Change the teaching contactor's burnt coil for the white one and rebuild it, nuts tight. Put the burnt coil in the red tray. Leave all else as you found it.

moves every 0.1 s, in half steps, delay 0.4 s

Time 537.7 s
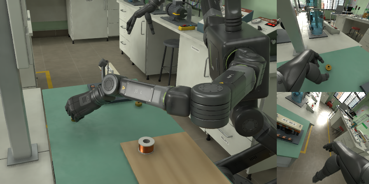C525 R504583606500600500400500500096t515488623i521606624m504606625r487607622l472604602e590536657 L448627478479575563594499533024t515481624i515426625m507457574r490460566l479461560e546584411

hold
hold
hold
hold
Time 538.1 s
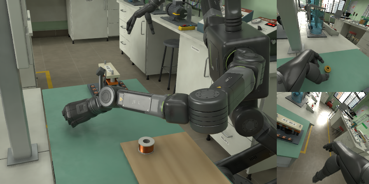C525 R504583606500600500400500500096t515488623i521606624m504606625r487607622l472604602e590535657 L445630479477571567594499533024t515481624i515426625m507457574r490460566l479461560e545586412

hold
L502498501
hold
L502498501
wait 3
L502500501
L502502504
L499504507
L499504507
L499504507
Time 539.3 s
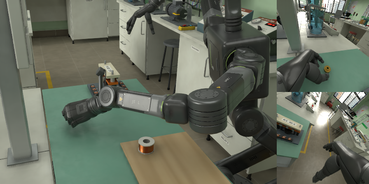C525 R504583606500600500400500500096t515488623i521606624m504606625r487607622l472604602e590535657 L445630480477571567594500533024t515481624i515426625m507457574r490460566l479461560e545586412

L500504506
L500504506
L499506507
L499506507
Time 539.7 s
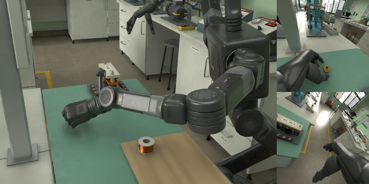C525 R504583606500600500400500500096t515488623i521606624m504606625r487607622l472604602e590535657 L445631481477571567594500533024t515481624i515426625m507457574r490460566l479461560e544587413

L499506507
L499504507
L500502506
L502502504
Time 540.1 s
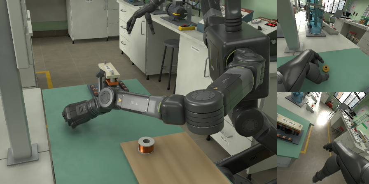C525 R504583606500600500400500500096t515488623i521606624m504606625r487607622l472604602e590535657 L444633482477571567594500533024t515481624i515426625m507457574r490460566l479461560e543588414

L502500501
hold
hold
Lt500496500i500503500
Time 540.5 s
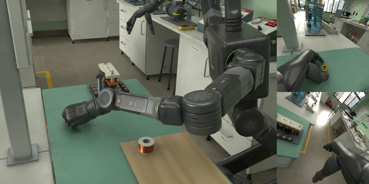C525 R504583606500600500400500500096t515488623i521606624m504606625r487607622l472604602e590535657 L444634484477571567594500533024t515481624i515426625m507457574r490460566l479461560e542589414

Lt500490500i500509500
Lt500487500i500512500
Lt499488500i500512500
Lt499497499i500504499l500500499
Lt500494497i501508497m500500498r500500498l500500498
Lt501489496i502512495m500500497r500500497l500500497
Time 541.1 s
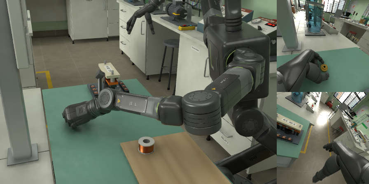C525 R504583606500600500400500500096t515488623i521606624m504606625r487607622l472604602e590535657 L444635484477571567594499533019t516477625i515429626m507457574r490460566l479461560e542589415

Lt500492498i501508498m500500497l501500497
Lt500495499i500504499m500500497r500500497
Lm500500497r500500497l501500498
Lm500500497l500500498
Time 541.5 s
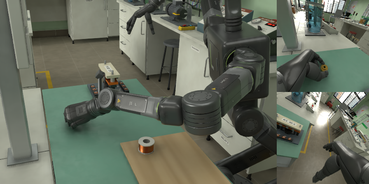C525 R504583606500600500400500500096t515488623i521606624m504606625r487607622l472604602e589535657 L444634484477571567594500533012t515472625i515434626m507457574r490460566l479461559e542589415

Lm500500497r500499498
hold
Li501504499m500499498r499499498l500499499
L501488498
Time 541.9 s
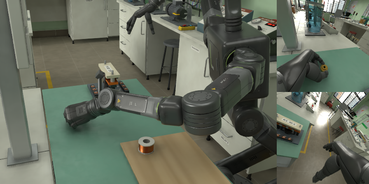C525 R504583606500600500400500500096t515488623i521606624m504606625r487607622l472604602e590535657 L444635484477571567594500533012t516472624i515435625m507456569r491460561l479460555e542589415

L503472500
L506454500494502500500
L511448496486504501500e503466497
L512458495476508500500e500464500
L510474498469510499500e491468508
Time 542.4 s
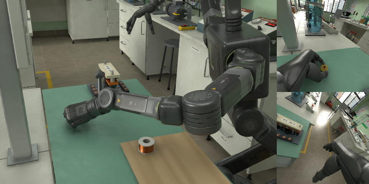C525 R504583606500600500400500500096t515488623i521606624m504606625r487607622l472604602e589535657 L444634484477571567594499533012t515472624i515434625m507455566r490459559l479460554e542589415

L509488502464510498500
L507490501464510498500
L508490499463512500500
L510490501462512498500
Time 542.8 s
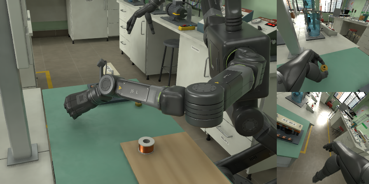C525 R504583606500600500400500500096t515488623i521606624m504606625r487607622l472604602e590535657 L446625483479579558596504529012t515472624i515434625m507455566r490459559l479459554e543583414

L511492499462512498500
L510492501463510500500
L511494499463510500500e484474518
L511494499462512498500e486468519
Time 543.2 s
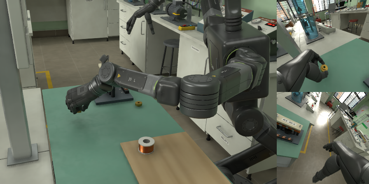C525 R504583606500600500400500500096t515488623i521606624m504606625r487607622l472604602e589535657 L447624482484592537598509520012t515472624i515434625m507455566r490459559l479459554e540578416

L513496498463512497500
L511496499464510498500
L511498499463510500500
L511496499463510500500
